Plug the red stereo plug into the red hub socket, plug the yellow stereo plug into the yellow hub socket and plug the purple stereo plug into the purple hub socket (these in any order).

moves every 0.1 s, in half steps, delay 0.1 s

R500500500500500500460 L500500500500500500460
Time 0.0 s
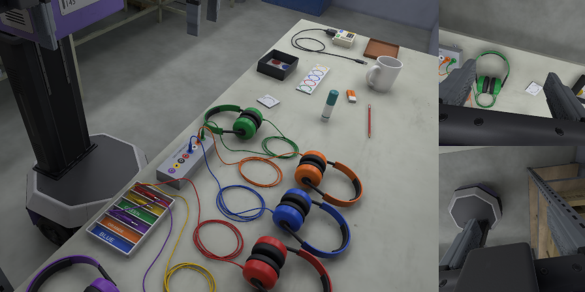C541 R436573368500600500458500409094e361556377 L502591456500600500542500591094e469515530

R504506499499500499460 L497502497497496503460
R511518495500498497460 L495506491494490508460
R527542488499498496466 L488514478484476518468
R543566482497496491500 L481524465475460529500
R560590474495496489500 L474534455468446539500
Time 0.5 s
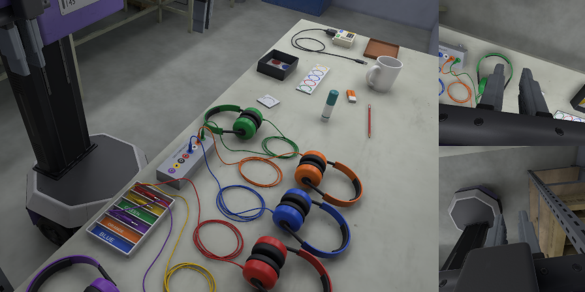C541 R438577367502600499459500409020e362558376 L500592454494600494533508594023e470515531

R570606470495494486500 L469538447462436547500
R576616467493494484500 L464542441457430551500
R577620466492492483500 L464542438453428552500
R579620464493492481500 L464542438452428554500
R579620464493492481500 L465542440452426554500
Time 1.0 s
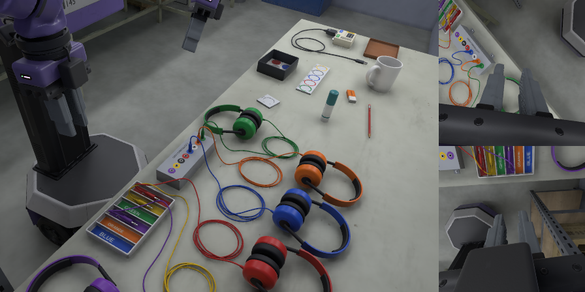C541 R454602360512599495464500407020e365561375 L493601441472585456477538589023e479520536

R576614467495494483500 L464542438453426555500
R570606470493494484500 L462544437454426554500
R556584475495496486500 L464542438456430552500
R537560481 L465542442457432551500
R523534489496498493500 L468542445457430548500e578744539
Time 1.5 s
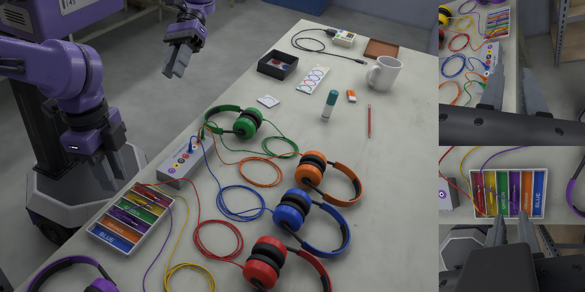C541 R469625353522597493468500405020e374561373 L485611427479552417421541546023e495537545

R511516495e504506499 L468542445456428550500e539756510
Re499508499 L469536444453428550500e499744484
L471530445455432548500e466720464
L474526455462442541500e449678457
L481518468472458529500e449626463
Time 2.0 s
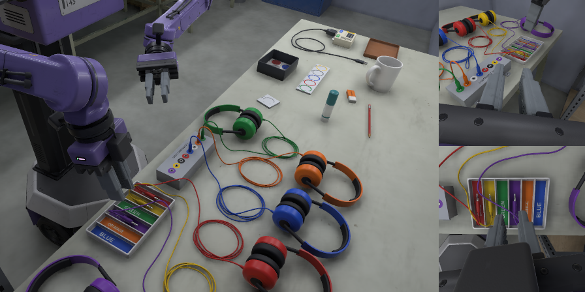C541 R471628352525597491468500405020e376563373 L478620415513522403401513490023e503587545

L488510481481474518500e463576475
L495504491
L497502497496494504500
hold
hold
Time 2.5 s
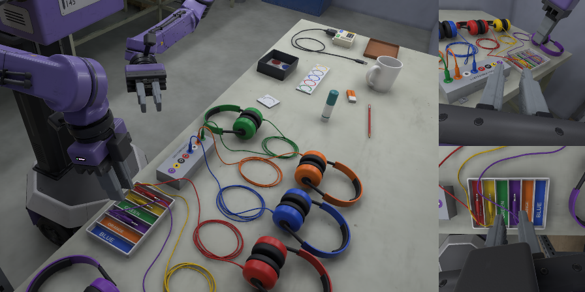C541 R471628352525597491468500405020e376563373 L476622411526514405404500473023e496604540

hold
R493508501503500506500
R486520502505500511500
R473540501509502524500
R465556500512502530500
R467562500510500529500
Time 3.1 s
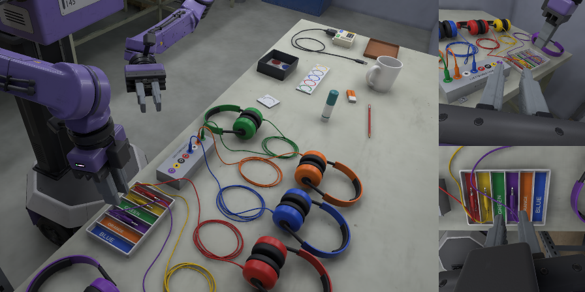C541 R467633352513599496468500405020e380562373 L476622411527514405404500473023e496604540

R474560502508500520500
R487542501502500511500
R496526501
R500514500
hold
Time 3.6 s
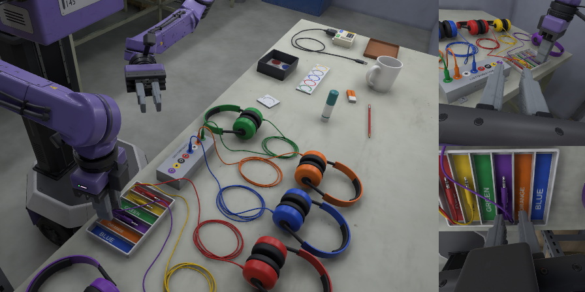C541 R464642352503600499468500405020e384563373 L476622411527514405404500473023e496604540

hold
hold
R499500501500500500480
hold
R500500500
hold
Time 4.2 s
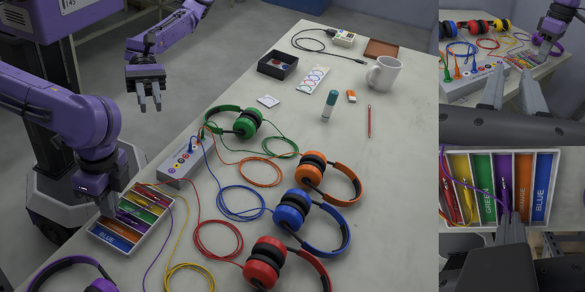C541 R464643352503600499468500405001e384563373 L476622411527514405404500473023e496604540

hold
hold
hold
hold
R500492500
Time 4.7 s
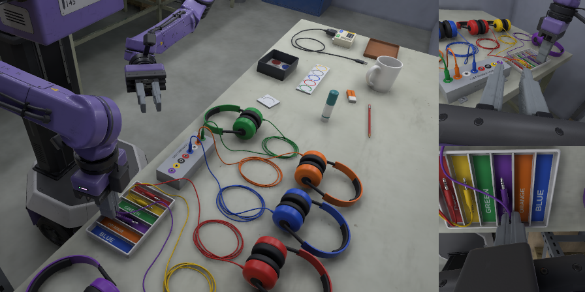C541 R464643352503600499468500405001e385563373 L476622411526514405404500473023e496604540

R500480500
R504454504
R510430510
R519408523501500501500
R530394535501500504500 L501498499
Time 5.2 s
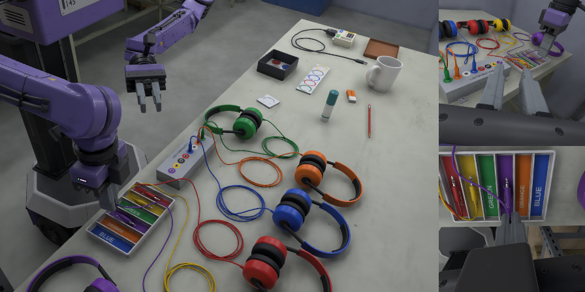C541 R465637353504600499468500405001e384561373 L476622411526514405404500473023e496604540

R548394551502498511500 L507498487500502500500
R562400566505496520500 L519496471500504500500
R575412580509494527500 L536492444500506500500
R584420586510492531500 L552488424500508500500
R585426587510492534500 L558486410500510500500
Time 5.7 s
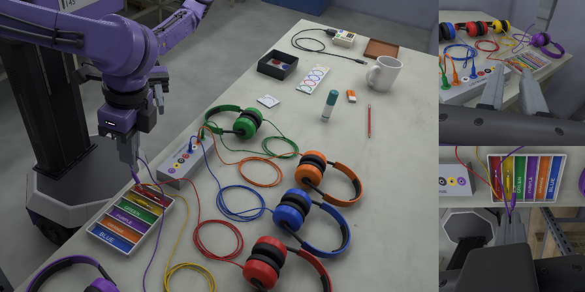C541 R475614364494600502470500405001e396550377 L479621407525514404403500475023e496603537

R579432584510492531500 L558484410500510500500
R563446570508494526500 L548488425500508500500
R545462551505496517500 L534490446500506500500
R522480526 L516494471
R508490509
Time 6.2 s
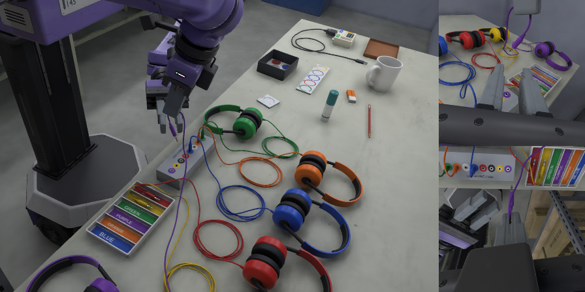C541 R491601381472596507475500403001e424544393 L490619389519514403402500481023e492599524

hold
hold
R500500500 L501500501
hold
hold
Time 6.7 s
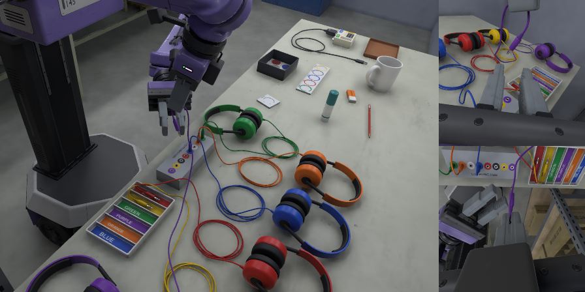C541 R492600382471595508475500403001e426544395 L491618387518514403402500482023e492598523

hold
hold
hold
hold
hold
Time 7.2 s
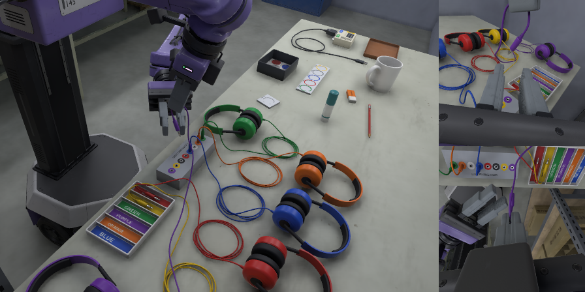C541 R492600382471595508475500403001e426544395 L491618387518514403402500482023e492598523

hold
hold
L503498497497502491494
L506496492495504480500
L512492483490508463500
L516488476486510453500
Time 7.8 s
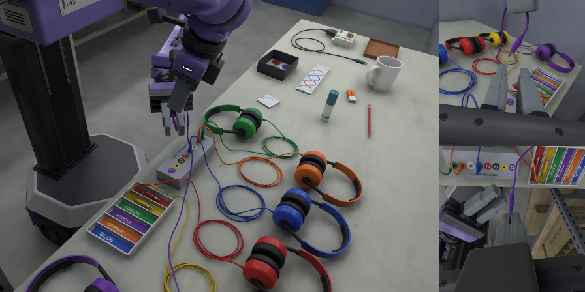C541 R492600382471595508475500403001e426544395 L492618386518511402402506483017e491599523

L516490471486510453500
L515494469488508461500
L509498472
L508502479496502490500
L502500487
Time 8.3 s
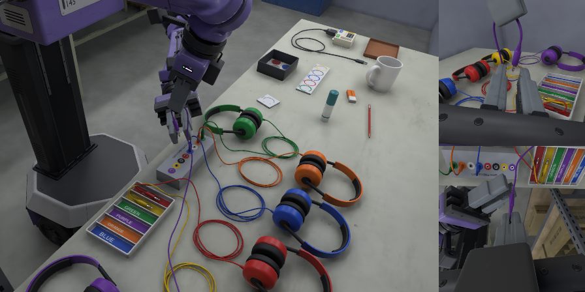C541 R492600382471595508475500403001e426544395 L495616380512499401406533488017e481611519

L500500494499500499493
L500498497500500500500
L500500500500500500496
hold
L500500500500500500497
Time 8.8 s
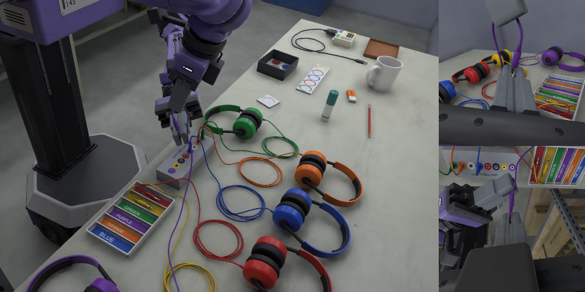C541 R492600382471595508475500403001e426544395 L495617379512498401407533488004e478613516

L500498500
hold
hold
hold
R500500500501500501517
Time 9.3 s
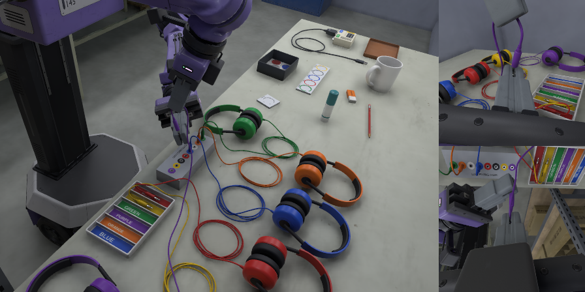C541 R492600382471595508475500403001e426543395 L495616379512498401407533488002e478613516

hold
hold
hold
R499502501497500491500 L496498501503500506500
R500506500494500479500 L491498503508500514500
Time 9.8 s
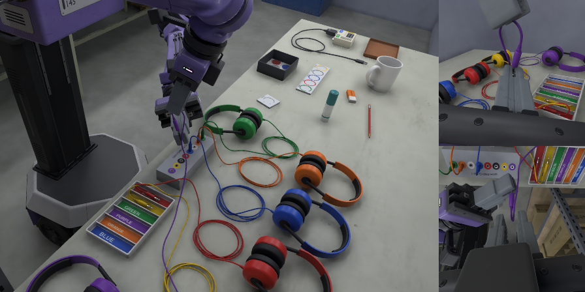C541 R492600382470595508475500403018e426544395 L495616379512498401406533488002e478613516

R500510500491500467500 L490500507515500522500
R500510500490500463500 L491506508519500523500
R500512503491500462500 L494508508519500523500
R501510501490500463500 L493506507519500523500
R503512506491498464500e432530457 L493504507518500525500
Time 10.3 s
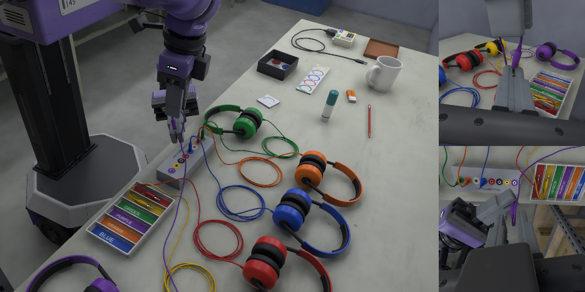C541 R492602382494600501475500403018e413544386 L493617380512510401402519490002e488598517

R503514509493498466500e439572450 L490502507516500523500
R504520510494496470500e455618449 L493504507515500519500
R501520499494500473500e466640458 L494502505514500517500
R499522493494502476500e468628472 L494502503512500516500
R496522490495504480500e472598485 L496502504510500513500e502470493
